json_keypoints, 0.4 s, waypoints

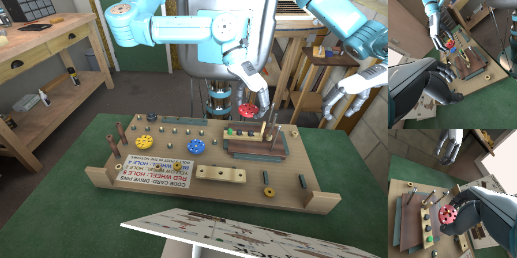R 442 91 968, 1 1 -100, 71 71 2, 53, tips 15 12 124, 24 80 125, 6 80 125. L 459 323 982, 0 0 -100, -20 98 0, 42, tips 15 -18 125, 24 -75 126, 6 -75 125. Base. Camera 925 5 1306, -74 -12 -66, -14 99 -3
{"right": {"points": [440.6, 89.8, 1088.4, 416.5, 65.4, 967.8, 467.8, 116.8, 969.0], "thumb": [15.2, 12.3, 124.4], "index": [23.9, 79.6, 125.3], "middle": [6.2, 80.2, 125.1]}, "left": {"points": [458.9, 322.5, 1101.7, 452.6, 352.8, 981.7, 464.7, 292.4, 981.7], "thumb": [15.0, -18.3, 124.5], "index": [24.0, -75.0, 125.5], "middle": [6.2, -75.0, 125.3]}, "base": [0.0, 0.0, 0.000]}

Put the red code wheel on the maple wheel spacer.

{"right": {"points": [429.0, 156.8, 1091.7, 415.9, 134.0, 971.1, 444.3, 184.4, 972.4], "thumb": [16.2, 23.4, 123.5], "index": [22.9, 73.1, 124.5], "middle": [6.3, 75.5, 124.5]}, "left": {"points": [458.9, 322.7, 1102.0, 452.6, 353.1, 982.0, 464.8, 292.3, 982.0], "thumb": [15.1, -18.0, 124.7], "index": [24.2, -74.8, 125.7], "middle": [6.2, -75.5, 125.7]}, "base": [-0.1, -0.2, 0.000]}
